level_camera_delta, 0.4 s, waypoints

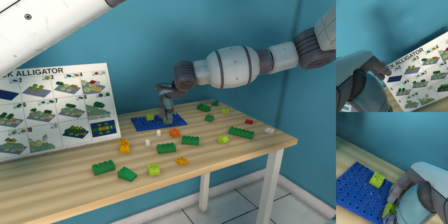R 0 427 1015, -3 100 6, -31 -7 95, 25, tips 21 35 152, 29 80 154, 6 81 153. L -410 66 669, 0 100 0, 53 0 -85, 119, tips 21 14 152, 30 -130 154, 6 -130 154. Base. Camera 1199, 0 37 93, 100 -1 0

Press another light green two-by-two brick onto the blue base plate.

R501501500500500499486t501507499i500495499m500497500 L499500503 B500500500
